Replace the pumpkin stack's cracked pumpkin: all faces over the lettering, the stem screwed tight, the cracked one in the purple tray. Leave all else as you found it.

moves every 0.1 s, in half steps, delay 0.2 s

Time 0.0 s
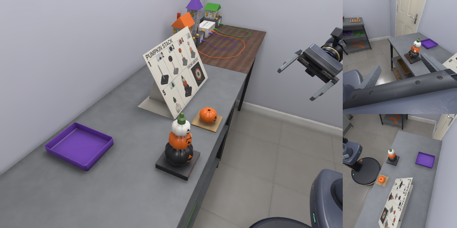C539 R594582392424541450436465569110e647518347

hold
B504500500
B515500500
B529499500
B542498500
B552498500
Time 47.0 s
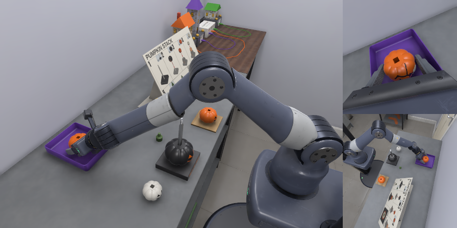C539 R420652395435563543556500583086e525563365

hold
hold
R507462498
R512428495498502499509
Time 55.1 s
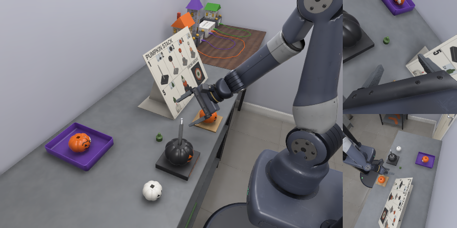C539 R517635422427568508456444570096e586522384

R530500513481532507500
R529500515483534510500
R530500513483534510500
R532500513481532509500
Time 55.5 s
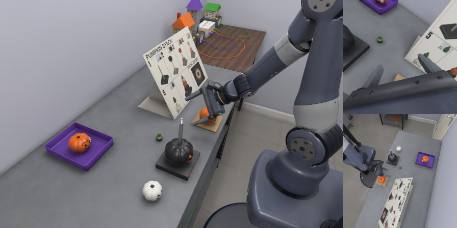C539 R524635425425564518479451585096e588522384

R530500513481532509500
R530502513483532510500
R530500513483532508500
R532500513481532507500
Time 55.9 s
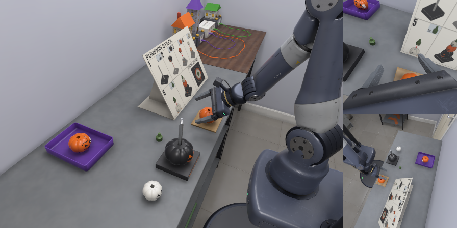C539 R530635428426562528505464593096e590521384

R532500513481532509500
R534502514481532509500
R534502514481532509500
R532502513481532509500
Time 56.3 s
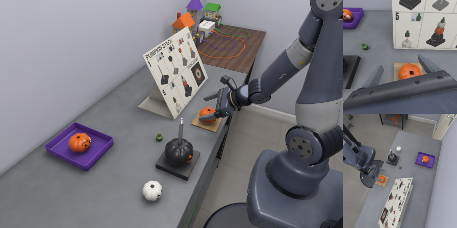C539 R537636430430561537530478593096e592521383

R532502513481532509500
R530500511483528510500
R519500507488518505500
hold
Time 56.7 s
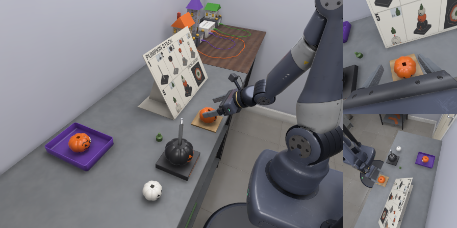C539 R544636433435562544553494585096e594520381

R500500500500500500500
hold
hold
hold
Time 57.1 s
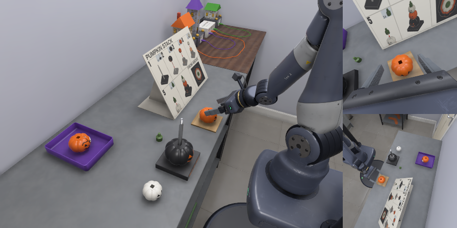C539 R547636434437563546559500581096e595520381

hold
hold
R498500499
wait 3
R490530505
R482562512
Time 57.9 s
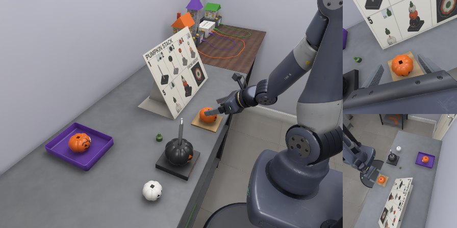C539 R546636434437563546559500581096e595520381

R481568515
R484556512500498500500
R490534505
hold
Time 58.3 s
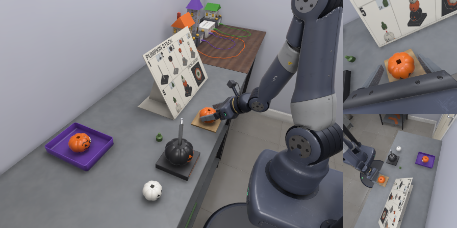C539 R543646436437563546559500581096e586526396

hold
R501498498500500500463
hold
hold
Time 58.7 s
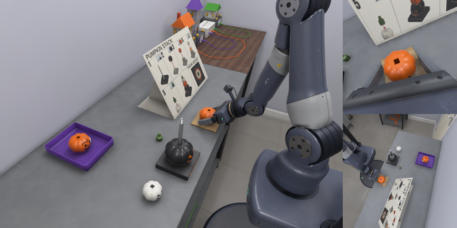C539 R542651437437563545558500581096e582530402

R502500501
hold
hold
hold
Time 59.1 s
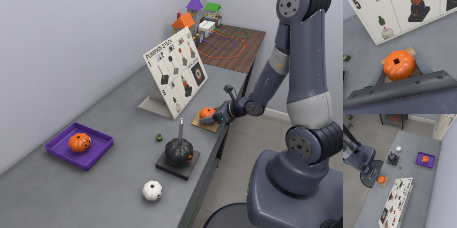C539 R542651437437563545558500581072e582530402

hold
R500474500502496499500
R498452499507490498500
R497454495513480498500
R495468495518470497500
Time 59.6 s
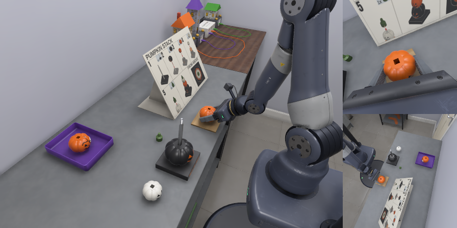C539 R542647437436563545556499583072e584528400

R494476492520466497500
R495478490520466497500
R493478488520466495500
R493480488520466495500
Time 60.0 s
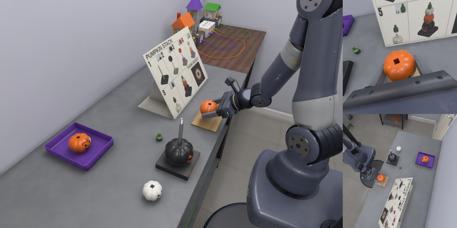C539 R541641435429559538537486592072e590524393

R493482488518468497500
R491480487518466497500
R492482485520466495500
R494482486520466495500
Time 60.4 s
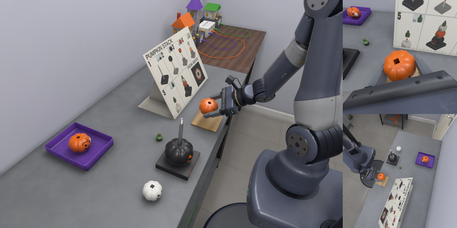C539 R539636432423557527512471595072e593523391

R494482484518466497500
R492482483518466497500
R492484483518466497500
R494484484518466497500
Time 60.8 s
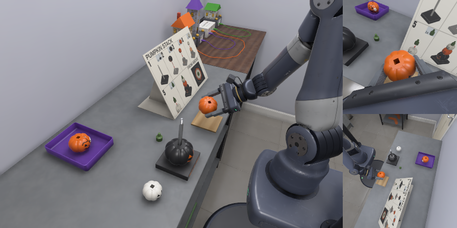C539 R538633429419557515486458590072e595522388

R494484486518466497500
R494484484518466495500
R492484483518466495500
R494486484518466497500
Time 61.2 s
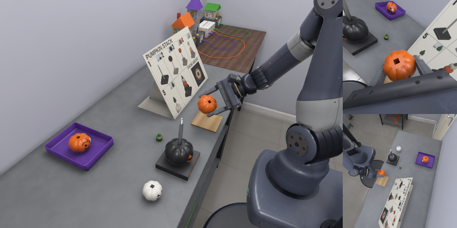C539 R536629426419559501463447576072e595521386

R494486484518466497500
R494486484518466497500
R494484484518466497500
R496486484518466497500
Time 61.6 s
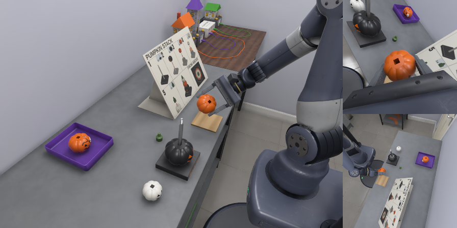C539 R535626422422562489443439556072e596520383

R496486484518466495500
R496486484518466495500
R496486484518466497500
R496484486518466497500
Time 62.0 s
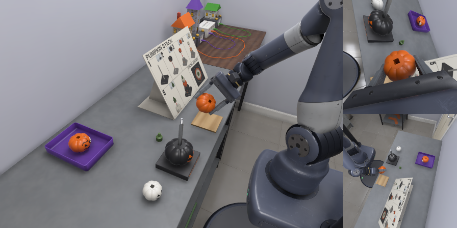C539 R534623418429567478430436531072e596520381

R498486487518466495500
R498486487518466495500
R498486487518466497500
R498484487518466497500
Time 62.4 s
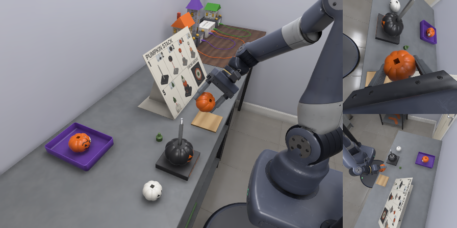C539 R533620415439573471423436502072e595519378

R499484489518466497500
R499486489518466497500
R499486489518466495500
R499486489518466495500
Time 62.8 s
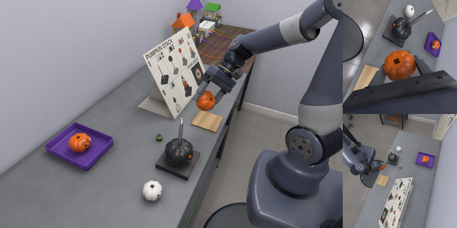C539 R532617413449579466424440474072e595519375

R498486491518466497500
R498484491518466497500
R499484489518466497500
R498484491518466497500
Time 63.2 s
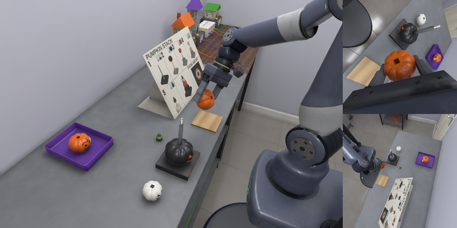C539 R532614411461586466433448447072e595518373

R498486491518466497500
R498486491518466497500
R498484491518466497500
R498486493518470497500
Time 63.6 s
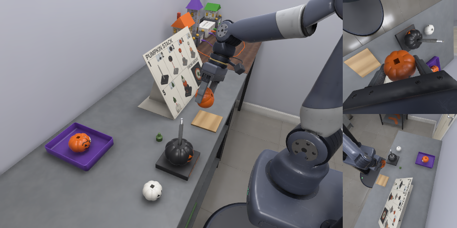C539 R531611409472591469449459425072e596518370

R499490496511480497500
R501496498
hold
hold
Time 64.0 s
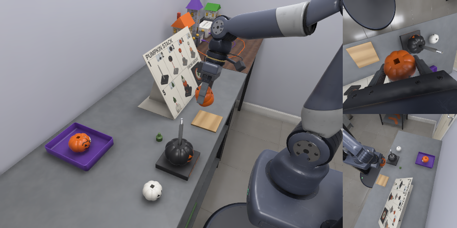C539 R531609407480595474463468413072e597518368

R499494498508486500500
R498488493515472498500
R498484491518466497500
R498484493520466497500
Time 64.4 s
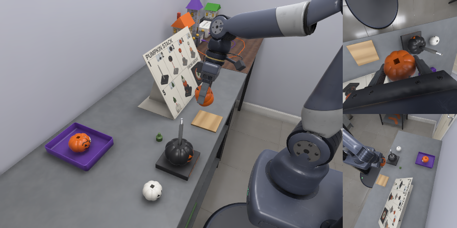C539 R531608407482596477470472409072e597518368

R496486493520466497500
R496486493518466497500
R496486493517466499500
R496486493517466499500
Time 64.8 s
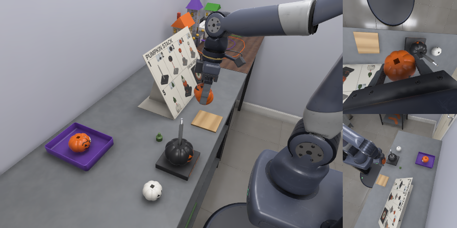C539 R530605405489599487494486401072e599517365

R494488492518466497500
R494488492520466497500
R495488490517466499500
R495488490517464499500
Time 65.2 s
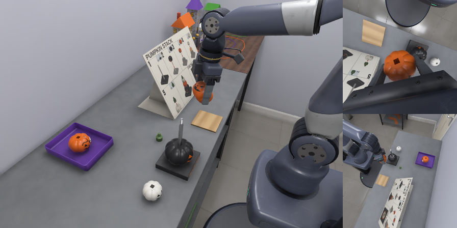C539 R528603403493600498520499402072e600517363

R492488491517466499500
R493488490517466499500
R493490490519466499500
R493490490519466499500
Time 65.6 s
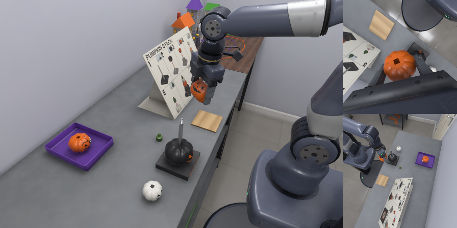C539 R527600401494599510545512412072e603517361

R493490490518466497500
R491490489518466497500
R491492489517466499500
R491492489517466499500
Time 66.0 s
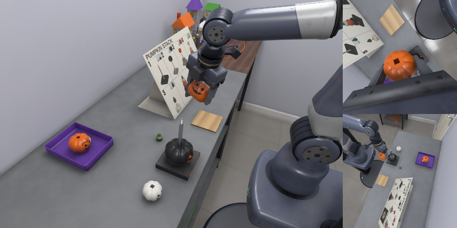C539 R525598399492597522567522429072e606517360

R491492489517466499500
R489492487517466499500
R489492487517466499500
R489492487518466497500
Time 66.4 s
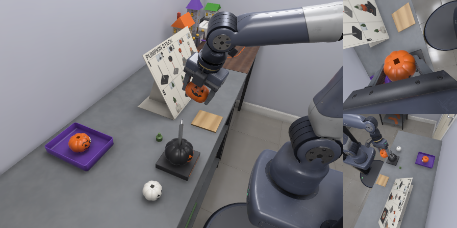C539 R522597396486594532583529452072e609517360

R489492488520466497500
R489494488519466499500
R489494487517466499500
R490494485518466497500
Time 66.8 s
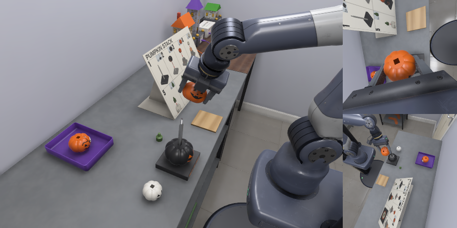C539 R520595393478589540593532480072e612518360

R487494486520466497500
R489496487520466497500
R487496486519466499500
R487498486519468499500
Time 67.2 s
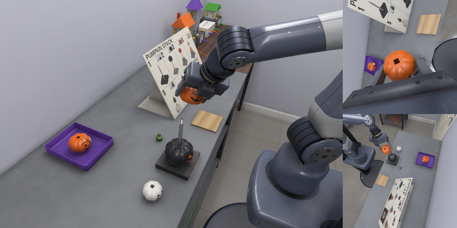C539 R517594390469584546595530509072e614518361

R490498485520468497500
R490498485520466497500
R488500484520466497500
R488502484520468497500
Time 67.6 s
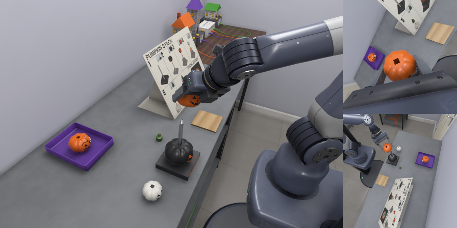C539 R514594387459577548590525537072e617518362

R487504486521468498500
R489506487521468498500
R491508489521468498500
R493512490521470498500
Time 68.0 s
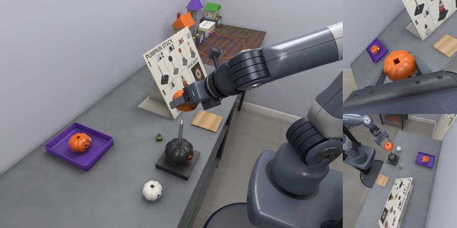C539 R511595383448571549577514562072e618518363

R496518493519472499500
R497522497516476501500
R500514500510488501500
R500504500
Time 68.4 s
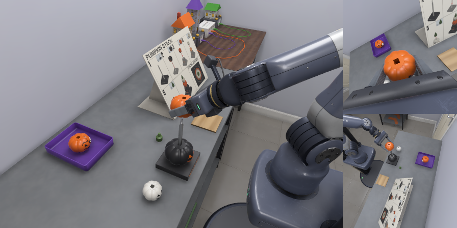C539 R509598381439564546562503578072e618518363

hold
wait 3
R501498502
R501498504
hold
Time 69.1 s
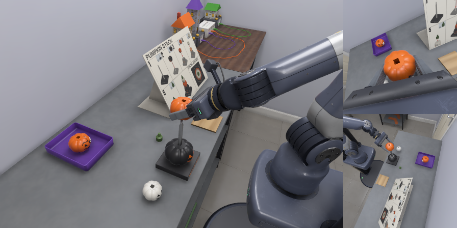C539 R509599381437563546560500580072e617518363

hold
hold
R500510500
R500520500
R500522500
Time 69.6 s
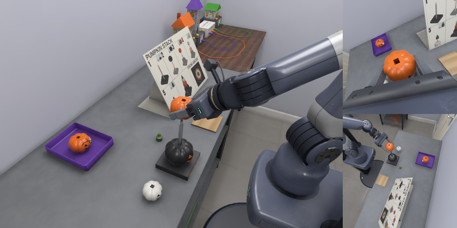C539 R509599381437563546560500580072e618518363

R502520501
R502512501
hold
hold
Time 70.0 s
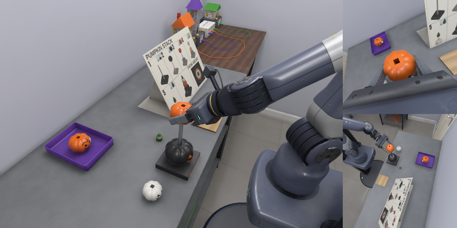C539 R509604381437563546560500580072e614518363

R499528502
R499558502
R500570500
R502572501
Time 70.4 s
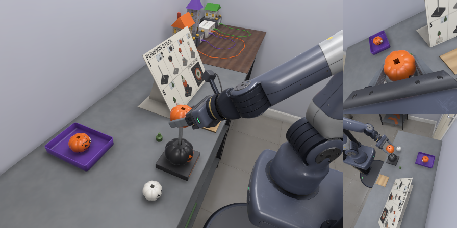C539 R509609381437563546560500580072e612518362

R502572501
R502568501
R502548501
R502532501501500498500
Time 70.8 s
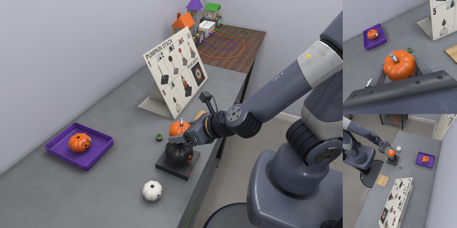C539 R509624381437563546559500580072e595518360

R504516501
hold
hold
R502502501500500500518
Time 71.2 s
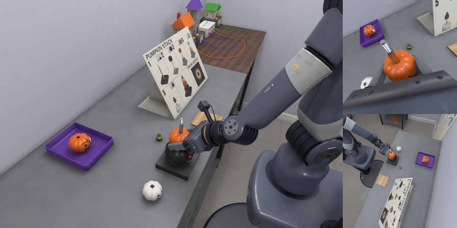C539 R509630381437563546559500581072e586519359

hold
hold
R501498502
hold
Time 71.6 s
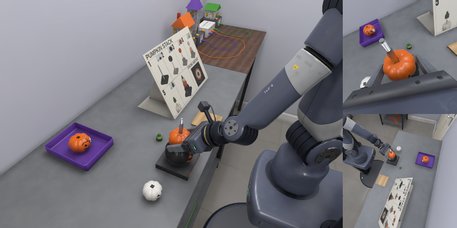C539 R509631381437563546559500581089e585519359

hold
hold
R518476488
R533456472
R540464447498506499500
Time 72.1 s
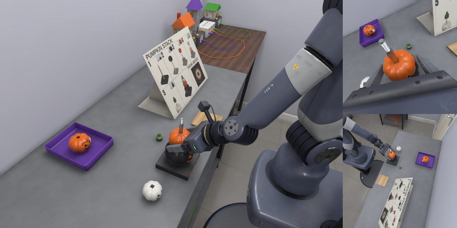C539 R509631381437563546559500581090e585519359

R531490430498512499490
R504518420500512500500
R479536421500510500500
R453544430501510498500
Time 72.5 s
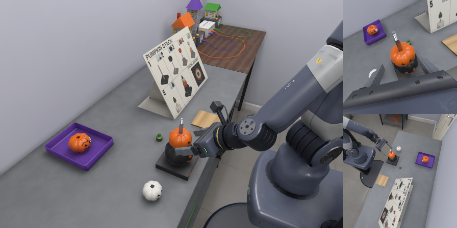C539 R516624371439563549563500578090e597518359

R438542441500508500500
R430542447498506499500
R428538452498506499500
R436532461
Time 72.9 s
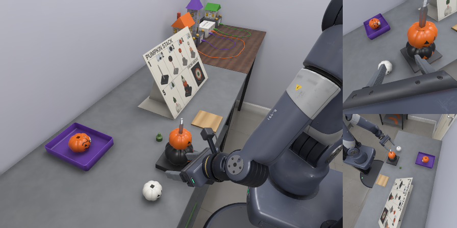C539 R507633355443563553568500573080e577523345

R453526470500502500500
R477514485
R493502496
hold
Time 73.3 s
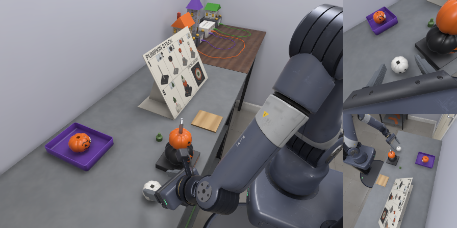C539 R493640346446563555571500570080e563531336

R501498502
hold
hold
R493526510
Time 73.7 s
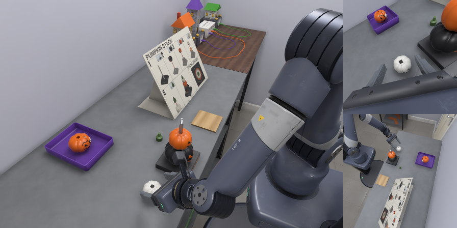C539 R492641346446563555571500570080e562531336

R484552518
R484558520
R487548517499502502500
R493528510
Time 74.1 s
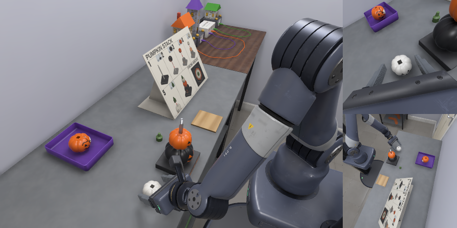C539 R490648348446563555571500570080e557535334

R499508504500500500500
hold
R502498501500500500463
hold
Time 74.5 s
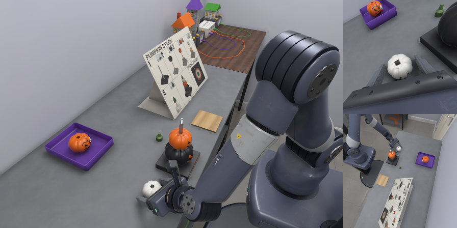C539 R488653350446563556572500570080e551539333

hold
hold
hold
hold
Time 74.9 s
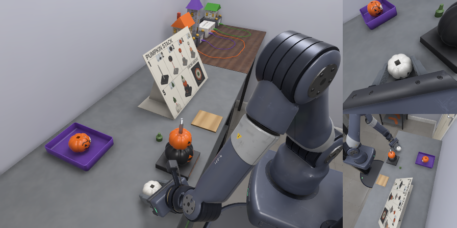C539 R488653350446563556572500570057e551539333

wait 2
R501462502
R504424507500498500500
R511406520
R517400534499496502500
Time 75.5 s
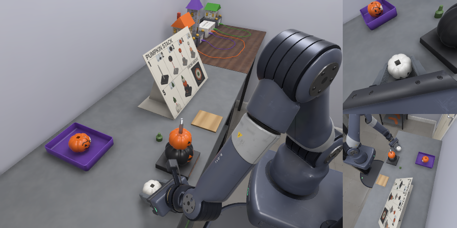C539 R488650350446563556572500570056e553537334

R521400543
R522400548502496501500
R521400550
R523402550500498500500
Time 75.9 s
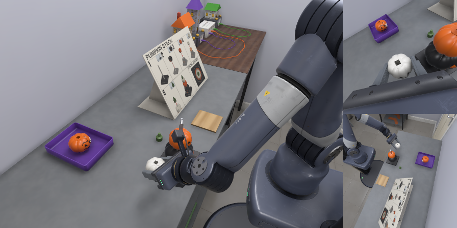C539 R491629356444563554570501572056e571525346

R529406552500498500500
R536414556502496501500
R548426564
R555444568500498500500
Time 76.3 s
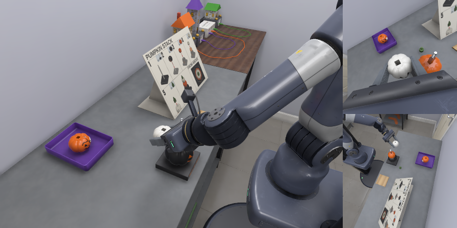C539 R497608367443563553568500573056e593518357

R547484555
R529520535
R512522516500500500500
R505508505
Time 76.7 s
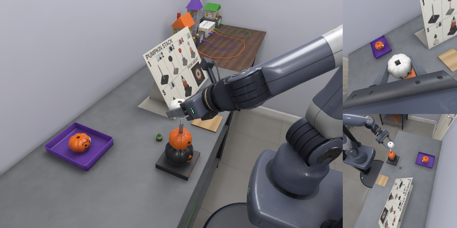C539 R508597380442563551566500575056e613518363

hold
hold
R500510500
R500518500
